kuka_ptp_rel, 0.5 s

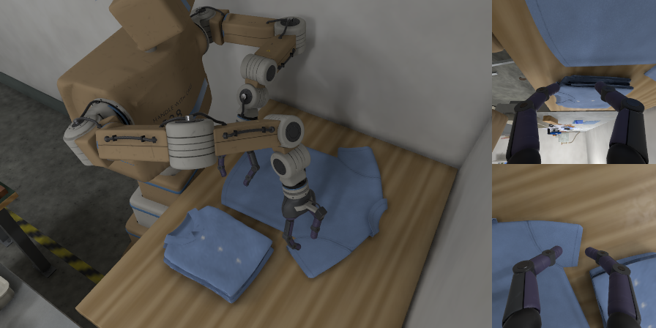R joints 115 5 -121 70 -73 10 -85, 545 -204 899, 30 -19 -94, -53 -85 0, 36, tips 0 -27 146, 0 26 147. L joints 98 4 -88 107 -61 1 10, 294 -81 899, -5 -50 -86, 100 -9 0, 56, tips 0 42 146, 0 -31 147. Torso joints 416. Base. Camera 622 -723 1744, -28 61 -74, 92 39 -2

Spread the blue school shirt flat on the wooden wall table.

R: PTP_REL {A1 -2.66, A2 -1.06, A3 -0.98, A4 -2.00, A5 1.36, A6 -1.68, A7 1.10}
L: PTP_REL {A1 -1.12, A2 -4.22, A3 -2.22, A4 -4.36, A5 -0.04, A6 -1.09, A7 -1.08}
L: GRIP(30.0)
L: SET_thumb({thumb_x 0.0, thumb_y -12.3, thumb_z -1.1})
L: SET_index({index_x 0.0, index_y 6.2, index_z -1.9})
